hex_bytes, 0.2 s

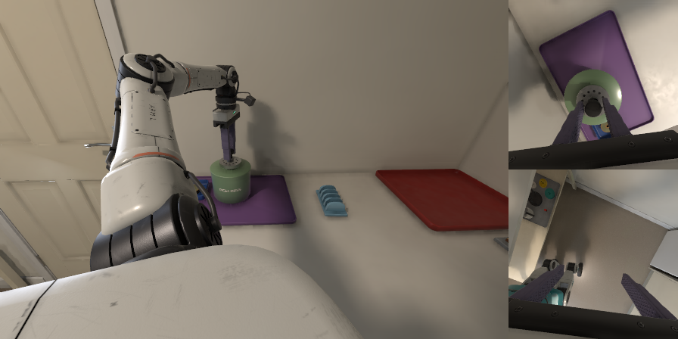R 385 112 -324, 0 100 0, 28 0 -96, 128. L -90 329 682, 0 100 0, -25 0 -97, 42. Base. Head 73 30. Camera 513, 0 50 86, 100 0 0

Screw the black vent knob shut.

8008008008008008000007FE8028047FC8012B5AB6800800800800800
